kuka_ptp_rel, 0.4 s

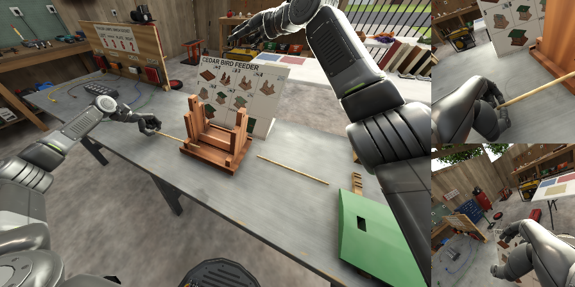R joints 100 -1 -46 43 73 -53 60, 696 124 381, 1 90 -43, 100 -2 0, 54, tips 15 12 125, 24 81 125, 6 81 125, -10 40 66, -22 39 59. L joints 59 66 -47 70 103 -63 -14, 550 443 24, -8 -36 -93, -97 23 0, 0, tips 18 -35 106, 19 -55 107, 6 -43 73, -10 -40 65, -21 -39 59. Torso joints 231. Base. Head 16 40. Camera 125 26 480, 67 21 -71, 27 -96 -3

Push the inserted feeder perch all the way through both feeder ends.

L: GRIP(0.3)
L: SET_thumb({thumb_x 0.7, thumb_y -2.1, thumb_z -0.6})
L: SET_index({index_x 0.5, index_y 2.5, index_z -0.2})
L: SET_middle({middle_x 0.0, middle_y -0.1, middle_z -2.3})
L: SET_ring({ring_x 0.0, ring_y 0.1, ring_z -2.4})
L: SET_little({little_x 0.8, little_y -1.1, little_z -2.3})
